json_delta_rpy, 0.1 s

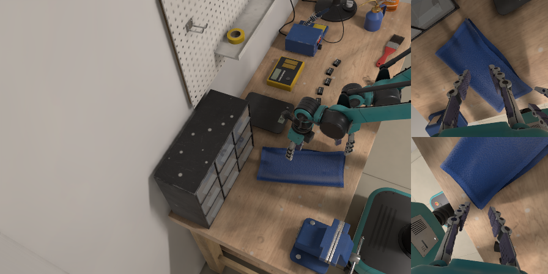R 441 32 66, -5 14 -99, 79 -60 -12, 46. L 593 144 99, 12 4 -99, -24 -97 -7, 46. Camera 340 890 1366, 39 -43 -82, -87 -48 -16

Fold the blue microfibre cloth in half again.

{"right": {"position": {"x": -0.3, "y": 0.0, "z": 3.5}, "rotation": {"roll": -0.6, "pitch": -0.8, "yaw": 3.9}}, "left": {"position": {"x": -14.9, "y": 1.1, "z": 1.2}, "rotation": {"roll": 0.4, "pitch": 0.3, "yaw": -4.1}}}
